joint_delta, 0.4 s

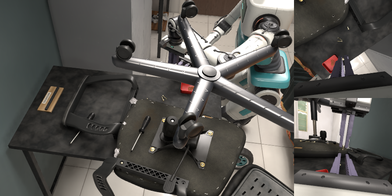R joints 28 0 -69 82 -34 -4 -120, 436 286 828, 44 90 1, 90 -44 0, 18. L joints 90 61 -84 107 92 -96 111, 439 302 878, 0 0 -100, 91 -42 0, 11. Torso joints 278. Base. Camera 338 1448 1845, 13 -69 -72, -98 -21 2

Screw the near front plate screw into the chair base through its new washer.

R473563518575491473504500 L501574517434493471431496 B500500500
